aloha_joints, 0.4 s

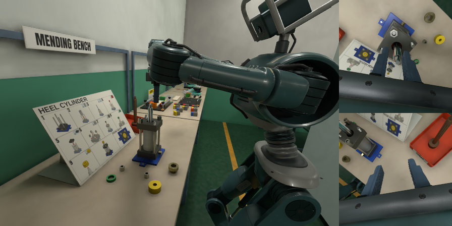R joints 104 74 -88 117 -78 63 -2, 468 -240 309, 45 45 -77, 71 -71 0, 49. L joints 98 13 -82 82 -83 101 -89, 471 12 273, 0 1 -100, -36 93 1, 27. Torso joints 402. Base. Camera 255 674 430, 22 -93 -30, -97 -24 5
[1.715, 0.231, -1.437, 1.434, -1.452, 1.761, -1.552, 0.25, 1.821, 1.297, -1.539, 2.038, -1.365, 1.094, -0.027, 0.45, 0.402, 0.000, 0.000, 0.000]

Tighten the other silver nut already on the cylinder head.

[1.736, 0.247, -1.440, 1.390, -1.445, 1.770, -1.305, 0.25, 1.821, 1.297, -1.539, 2.037, -1.365, 1.094, -0.027, 0.45, 0.402, 0.000, 0.000, 0.000]
